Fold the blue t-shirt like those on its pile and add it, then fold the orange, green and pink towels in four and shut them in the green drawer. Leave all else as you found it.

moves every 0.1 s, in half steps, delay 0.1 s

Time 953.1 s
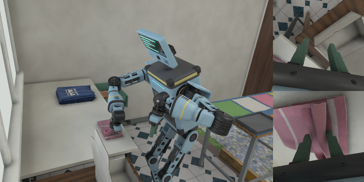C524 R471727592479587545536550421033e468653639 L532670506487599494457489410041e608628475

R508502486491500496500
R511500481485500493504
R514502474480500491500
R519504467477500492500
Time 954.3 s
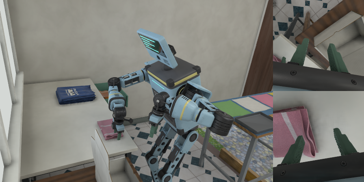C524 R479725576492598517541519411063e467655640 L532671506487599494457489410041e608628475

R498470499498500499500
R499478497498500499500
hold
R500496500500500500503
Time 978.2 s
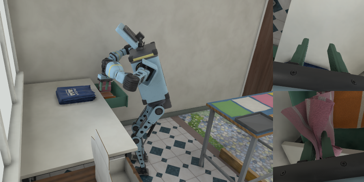C524 R423717836483594528549533420013e487639871 L444670651486599501423489437041e499628590

R512510472506504504500
R512508472506504504500
R514510472508504502500
R514512472508504502500
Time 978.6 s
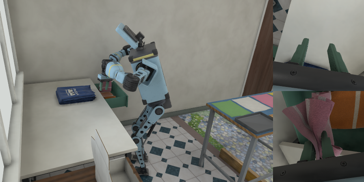C524 R426720830481593532546537420013e483641869 L444670651486599501423489437041e499628590

R512512472508506504500
R512512474508506504500
R512516474506504504500
R512516476506504504500
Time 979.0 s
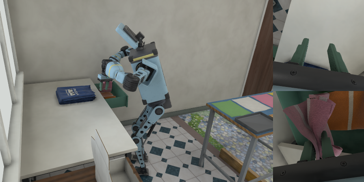C524 R428722824481591538543542420013e478643865 L444670651486599501423489437041e499628590

R512518474508504504500
R512518476508504504500
R512520476508504504500e474512478
R512520476508504504500e472512474
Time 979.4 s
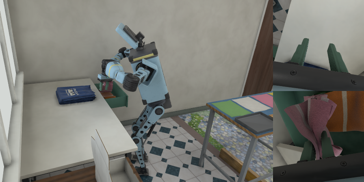C524 R431726819479588542540547421013e473646861 L444670651486599501423489437041e499628590

R510522478508504504500e474516474
R510524480506502504500
R510524480506502504500
R508522480506502504500
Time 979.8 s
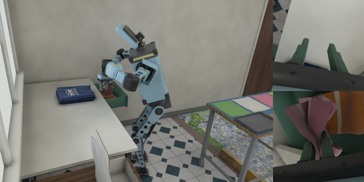C524 R433731814478586546537551423013e467650856 L444671651486599500423489437041e499628590

R510524480508502504500
R508526482508502504500
R508528482508502504500
R508528484
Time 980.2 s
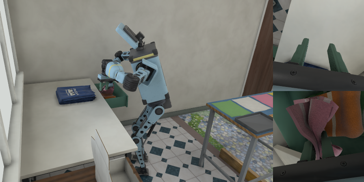C524 R435737810477583551535556425013e463655850 L444670651486599500423489437041e499628590

R508528484506500502500
R508528486506500502500
R506528486506500504500
R504522490e490514480
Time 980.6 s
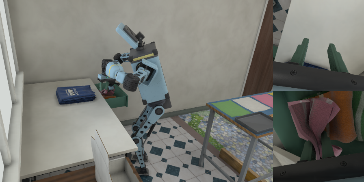C524 R437743807476581554534559427013e461660845 L444670651486599500423489437041e499628590

R504516494504500502500
R502508498
hold
hold
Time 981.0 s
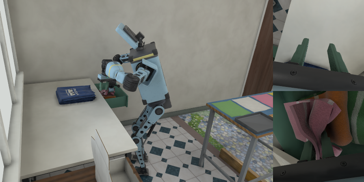C524 R437746805475580555533561428013e459663842 L444670651486599501423489437041e499628590

hold
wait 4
R500508498502500500500
R502516494
R504520494
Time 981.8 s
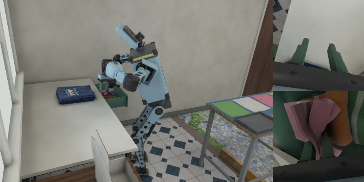C524 R437746805475580555533561428013e459663841 L444670651486599501423489437041e499628590

R502516494500498500500
R502510496
hold
R500500500
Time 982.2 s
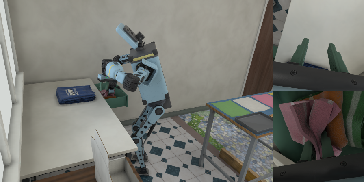C524 R438750804475580555534560428013e459665840 L444670651486599501423489437041e499628590

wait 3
R500500500
R500500498498500498510
R502500496496500498504
R502500494496502498505
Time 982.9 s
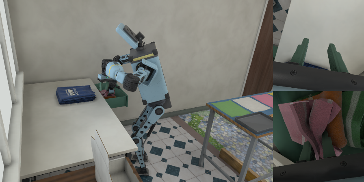C524 R438750804475580554534559427023e459665840 L444670651486599501423489437041e499628590

R504500492496502498500
R504500490494500498511
R506500488492500496500
R508498484488500494506
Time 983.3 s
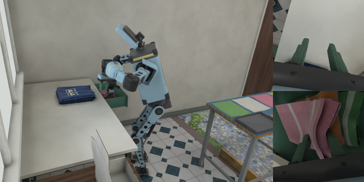C524 R438750802477583551535556425037e460665841 L444670651486599501423489437041e499628590

R514498478482500492500
R518498472476500490503
R521500466474500488500
R519502466476500488500e506494512
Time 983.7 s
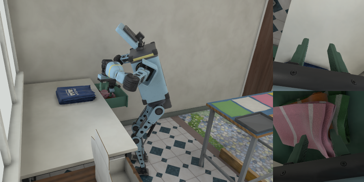C524 R441750797482590540538544418046e462664844 L444670651486599501423489437041e499628590

R519502464480500490500e502496506
R517500466482500492506
R516496472484500492500
R514488480484500492500
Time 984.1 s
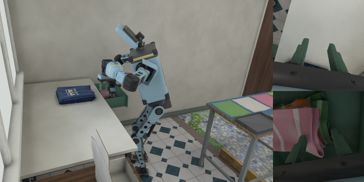C524 R445750790489596525540528413052e463664846 L444670651486599501423489437041e499628590

R508478488488500496500
R504470496494500498500
R502466500
R500466500498500498503
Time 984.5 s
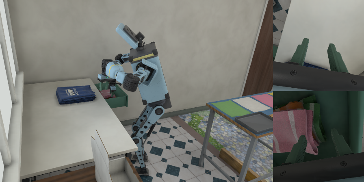C524 R448746787492598517541519411052e464662848 L444670651486599501423489437041e499628590

R502472500
R502482502
R500490500
hold
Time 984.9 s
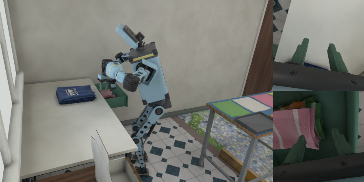C524 R448740787493598516541518411055e465659850 L444670651486599501423489437041e499628590

hold
hold
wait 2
R500486506496500502500
R502472514494498504503
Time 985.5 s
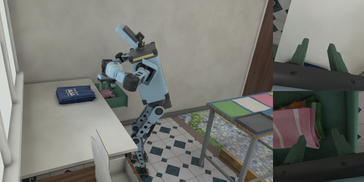C524 R448739787493598516541518411055e465659850 L444670651486599501423489437041e499628590

R509460530490498506500e537466545
R515458544488500506500
R517462554488500506500
R519472558488498506505
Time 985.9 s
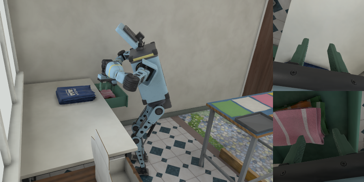C524 R449732793489599510541513410058e473653860 L444670651486599501423489437041e499628590

R521480562488498506500
R523488566488498508500
R525492566490500508500
R527494566492500506504
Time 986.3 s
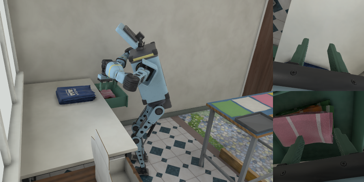C524 R454727806484599500542507409063e493647873 L444671651486599501423489437041e499628590

R525494566492500506500
R525494566492498506500
R525496566492498504500
R525498566492500504503
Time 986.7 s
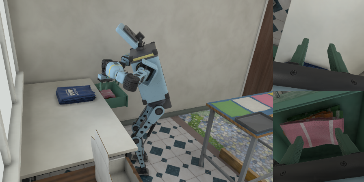C524 R459725820479598494542503409067e516641879 L444670651486599501423489437041e499628590

R521498554494500504500
R515500538496500504500
R508500518
hold
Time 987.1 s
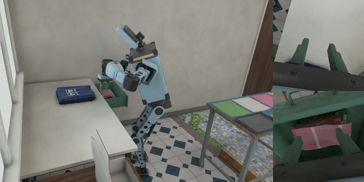C524 R463725831476597489542500409070e531637879 L444670651486599501423489437041e499628590

R500500500
hold
R502500502500500500493
R510502506e518502500
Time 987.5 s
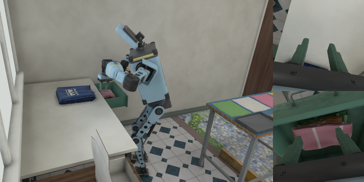C524 R464725832476596489542500409070e532636879 L444670651486599501423489437041e499628590

R522506512498500502482
R532514519498500506500
R540524525496500510489
R534536523496500510500
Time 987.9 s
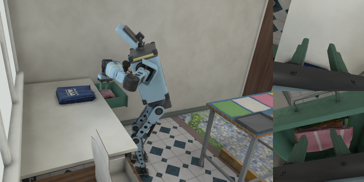C524 R469727835473596487542500409042e538635878 L444670651486599501423489437041e499628590

R524548522496500510493
R514556518496500508500
R508558512496500508496
R502560504496500508500
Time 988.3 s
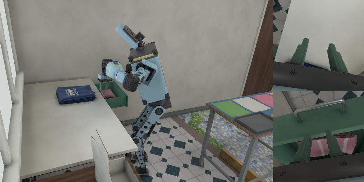C524 R474738839467593484542500409027e542634877 L444670651486599501423489437041e499628590

R494558500496500508500e456522509
R488544496498500508500e452518507
R488530494498500506500e460512505
R494516496
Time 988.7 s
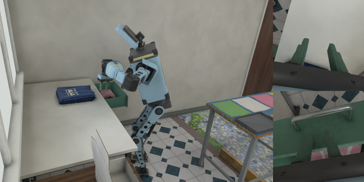C524 R473749839461590482542500409027e534638879 L444670651486599501423489437041e499628590

R498506498500500502497
R500500500500500500500
hold
hold
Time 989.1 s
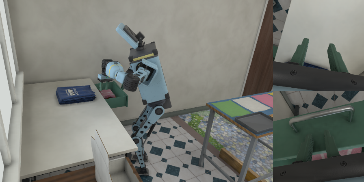C524 R472750838461590482542500409024e531640879 L444670651486599501423489437041e499628590

hold
R490500496500500502500
R482500492498500504500
R472500488498500506500
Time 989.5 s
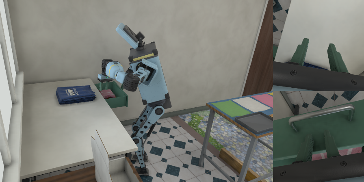C524 R471750838460590481542500409024e530640879 L444670651486599501423489437041e499628590

R464500485498500506500
R454500479498500506500
R448500475496500506500
R446500475496500508500
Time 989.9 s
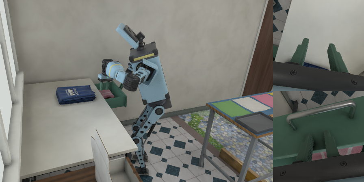C524 R465750836457588481542500409024e526641879 L444670651486599500423489437041e499628590

R446500475494500510500
R448500477494500512500
R450498477496500512500
R448498477496500510500e470518495
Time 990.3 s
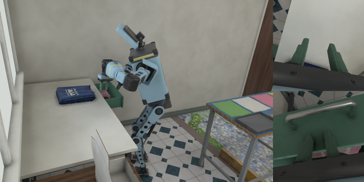C524 R457751832452585478542500409024e518644879 L444670651486599500423489437041e499628590

R446498475496500510500
R448498477496500510500
R448498477496500510500
R448498477496500508500
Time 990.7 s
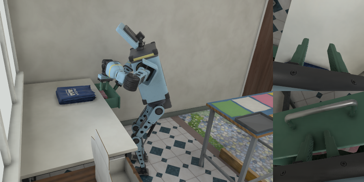C524 R449751828447582476542500409024e513647878 L444670651486599500423489437041e499628590

R448500475496500508500
R448500475494500510500
R448500477494500510500
R448500477496500510500
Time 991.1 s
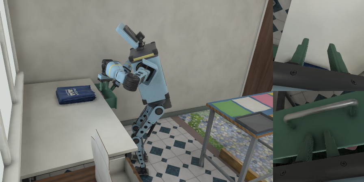C524 R440751824443578474542500409024e507650876 L444670651486599500423489437041e499628590

R448500477496500510500
R448500477496500508500
R450500477496500508500
R450500477496500510500
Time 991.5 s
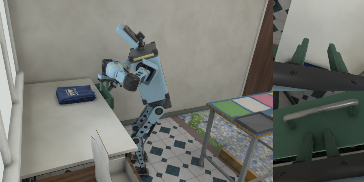C524 R432751820440575472542500409024e503654875 L444670651486599500423489437041e499628590

R448500475496500510500e468518487
R448500475496500508500
R448500475498500508500
R450500477498500508500
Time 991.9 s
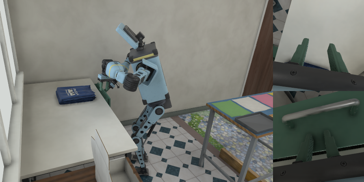C524 R424751816436570470542500409024e498657872 L444670651486599500423489437041e499628590

R450500477496500508500
R450500477496500508500
R452500477496500508500
R458500479
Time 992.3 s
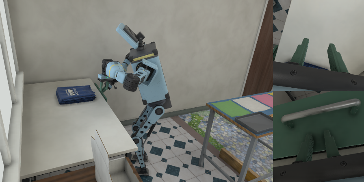C524 R415751812432567469542500409024e493661870 L444670651486599500423489437041e499628590

R466500483498500506500
R476500488
hold
hold
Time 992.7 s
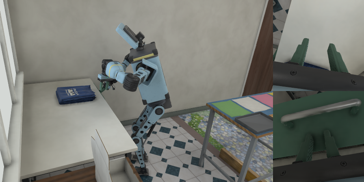C524 R411752811431564468542500409024e491664868 L444670651486599500423489437041e499628590

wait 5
R486500492
R484500490
R478500488
R476500488
R474500486
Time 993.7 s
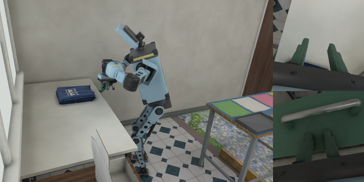C524 R410752810430564468542500409024e491664867 L444670651486599500423489437041e499628590

R476500486
R476500488
R476500488
R476500486
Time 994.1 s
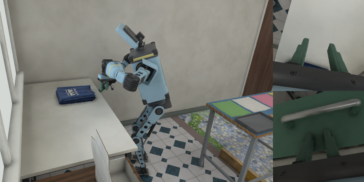C524 R408752809430564468542500409024e488665866 L444670651486599500423489437041e499628590

R476500486
R476500486
R476500486
R476500486
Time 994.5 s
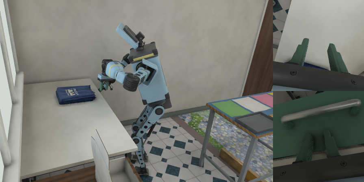C524 R405752808431565468542500409024e486665865 L444670651486599500423489437041e499628590

R474500486
R474500486
hold
hold
R486500494498500502503
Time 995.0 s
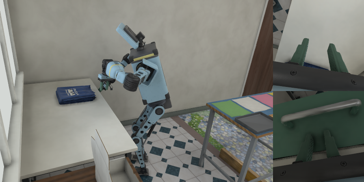C524 R405752808431565468542500409024e486665864 L445670651486599500423489437041e499628590

R502498504500500500505
R528494514500500498500
R556488523502500496509e534472527
R570480527504502490500e532456530
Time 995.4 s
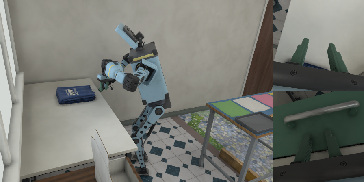C524 R408751810432566468542500409036e488664866 L444671650486599501423489437041e499628590

R568472521506504486510e526446528
R562464515506502482500e520440524
R556456509506502478510e520438522
R550446507506504478500e528446520
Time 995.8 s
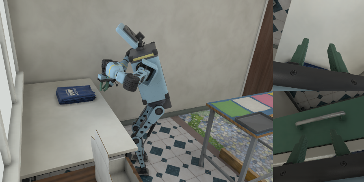C524 R423744814439574472540499409055e494653872 L444671651486599501423489437041e499628590

R550442501506504480510e538460517
R548442495506504478500e540472515
R544442489508504476510e530478511
R542440485508506474500
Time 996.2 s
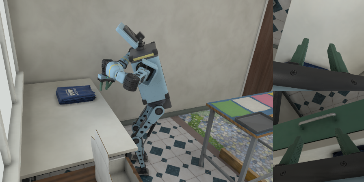C524 R433732814451584478537497407075e502644876 L444670651486599501423489437041e499628590

R540438481508506474509
R540438479508508472500
R540438479508508472509
R538438479508508474500
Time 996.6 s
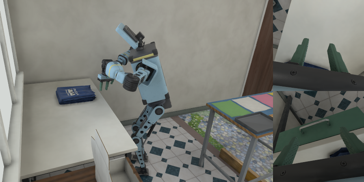C524 R442718811467593485532496405094e504640877 L444670651486599501423489437041e499628590

R536440479510508476504
R528450482508506480500
R518464486504504486500
R510482492
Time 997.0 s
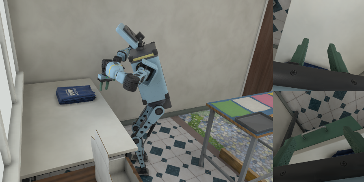C524 R449707807482598492527497404100e500636876 L444670651486599501423489437041e499628590

hold
R500500500
hold
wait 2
L500500500500500500519
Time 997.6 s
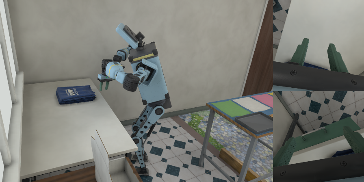C524 R450705806483598492526497404100e499635875 L444670651486599501423489437041e499628590

hold
hold
hold
L500500500500500500520
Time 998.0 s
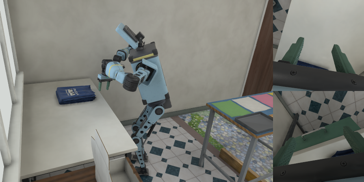C524 R450705806483598492526497404100e499635875 L444670651486599501423489437060e499628590

hold
hold
hold
L500500500500500500520
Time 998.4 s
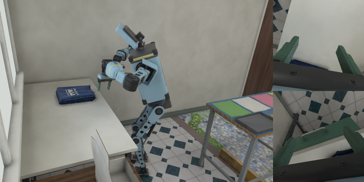C524 R450705806483598492526497404100e499635875 L444670651486599501423489437080e499628590

hold
hold
hold
hold
